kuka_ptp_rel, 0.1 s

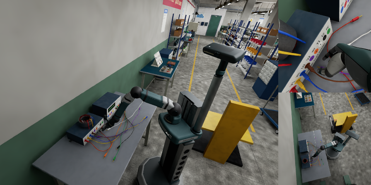R joints 28 65 92 -12 113, 648 -280 51, 83 19 -52, -26 -70 -67, 20, tips 14 23 124, 16 71 126, 7 44 71. Torso joints 747. Base. Camera 698 741 1108, -33 -79 -51, -94 34 8

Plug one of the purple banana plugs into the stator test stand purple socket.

PTP_REL {A1 0.18, A2 0.69, A3 0.44, A4 -3.72, A5 -5.09}
GRIP(21.1)
